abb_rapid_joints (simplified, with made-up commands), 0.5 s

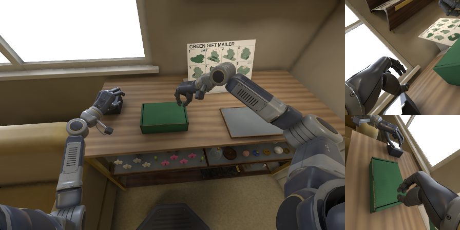R joints 38 73 -75 85 81 -61 -13, 558 -74 144, 4 9 -100, 58 81 9, 6, tips 15 36 125, 24 54 126, 6 59 125, -10 41 66, -22 39 60. L joints 55 24 -46 86 88 -35 -77, 627 232 126, 76 -25 -60, -49 38 -78, 30, tips 15 -24 124, 23 -69 125, 6 -69 125, -10 -40 66, -21 -40 59. Torso joints 521. Base. Head -3 50. Camera 111 -4 598, 64 -3 -77, -5 -100 0
T_ROB_R: MoveAbsJ [38.4,72.8,-75.1,85.0,81.4,-61.4,-13.4], v10, fine, tool0;
T_ROB_R: g_MoveTo 5.8;
T_ROB_R: Set_thumb [15.0,36.0,124.7];
T_ROB_R: Set_index [23.9,54.1,125.9];
T_ROB_R: Set_middle [6.4,59.4,125.3];
T_ROB_R: Set_ring [-9.7,40.7,65.6];
T_ROB_R: Set_little [-21.6,39.4,59.5];
T_ROB_L: MoveAbsJ [55.0,23.9,-46.0,86.1,88.0,-35.3,-76.7], v10, fine, tool0;
T_ROB_L: g_MoveTo 30.0;
T_ROB_L: Set_thumb [15.3,-24.3,124.0];
T_ROB_L: Set_index [23.3,-69.3,125.0];
T_ROB_L: Set_middle [6.3,-69.2,125.1];
T_ROB_L: Set_ring [-9.8,-40.4,65.8];
T_ROB_L: Set_little [-21.0,-39.6,59.1];
Set_torso [521.5];
Set_base [0.0,0.0,0.0];
Set_head [-3.0,49.9];

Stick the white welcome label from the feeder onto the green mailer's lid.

T_ROB_R: MoveAbsJ [29.8,77.7,-69.7,59.3,100.5,-78.3,-56.8], v300, fine, tool0;
T_ROB_R: g_MoveTo 0.0;
T_ROB_R: Set_thumb [16.0,52.2,120.6];
T_ROB_R: Set_index [22.1,44.7,123.9];
T_ROB_R: Set_middle [6.4,49.6,123.4];
T_ROB_R: Set_ring [-9.7,40.7,65.7];
T_ROB_R: Set_little [-20.6,39.4,58.5];
T_ROB_L: MoveAbsJ [65.0,4.8,-41.0,107.7,48.4,-35.0,-42.5], v300, fine, tool0;
T_ROB_L: g_MoveTo 30.1;
T_ROB_L: Set_thumb [15.4,-24.0,124.1];
T_ROB_L: Set_index [23.3,-69.4,125.0];
T_ROB_L: Set_ring [-9.8,-40.4,65.4];
T_ROB_L: Set_little [-20.8,-39.6,59.2];
Set_torso [520.3];
Set_base [-0.1,0.0,0.0];
